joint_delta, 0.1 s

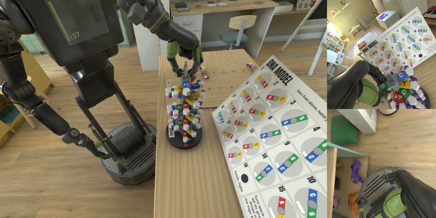R joints -34 17 -16 75 69 -20 38, 121 -144 545, 10 87 -48, 43 -47 -77, 96, tips 15 -12 123, 21 106 124, 4 106 125, -13 107 122, -28 104 102. L joints 112 23 -107 113 73 -98 132, 471 100 1068, 9 -2 -100, -72 -69 -5, 17, tips 15 -31 124, 24 -63 125, 6 -63 125, -10 -43 56, -22 -42 51. Torso joints 462. Base. Camera 713 -195 1307, -54 45 -71, 69 71 -8

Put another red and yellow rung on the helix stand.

L509504508502510494494511t500506500i500494500m500495500r500501504l500501503 B500500500
